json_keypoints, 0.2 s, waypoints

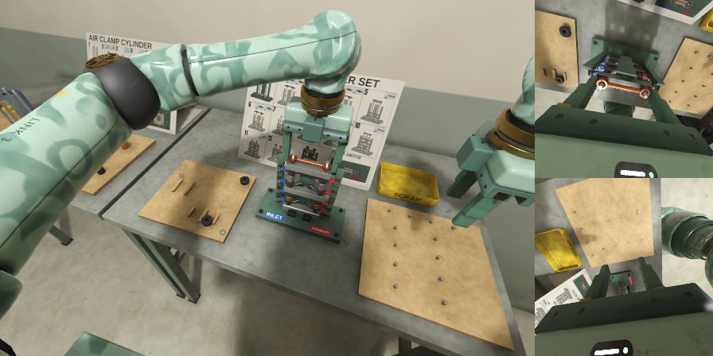R 444 -210 225, 0 0 -100, -100 8 0, 50. L 513 35 201, 0 0 -100, -7 -100 0, 89. Base. Camera 145 22 522, 66 19 -72, 27 -96 0
{"right": {"points": [444.2, -210.0, 345.2, 479.2, -213.0, 225.2, 409.3, -207.7, 225.2]}, "left": {"points": [512.9, 35.2, 321.2, 508.8, -19.1, 201.1, 516.5, 89.8, 201.2]}, "base": [0.0, 0.0, 0.000]}

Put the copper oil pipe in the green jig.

{"right": {"points": [444.1, -209.9, 345.3, 479.0, -213.0, 225.3, 409.1, -207.7, 225.3]}, "left": {"points": [512.6, 35.5, 317.0, 508.9, -16.8, 196.9, 516.3, 88.2, 197.1]}}
